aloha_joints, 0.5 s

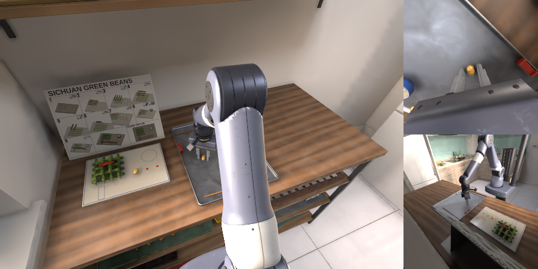R joints 5 44 86 0 50 29, 528 -40 20, -1 0 -100, 55 83 -1, 29. Torso joints 505. Base. Camera 20 129 674, 68 -21 -70, -30 -95 0
[0.084, 0.769, 1.499, -0.004, 0.880, 0.502, 0.27, 0.505, 0.000, 0.000, 0.000]

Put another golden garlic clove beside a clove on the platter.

[0.083, 0.770, 1.496, -0.005, 0.884, 0.496, 0.13, 0.505, 0.000, 0.000, 0.000]
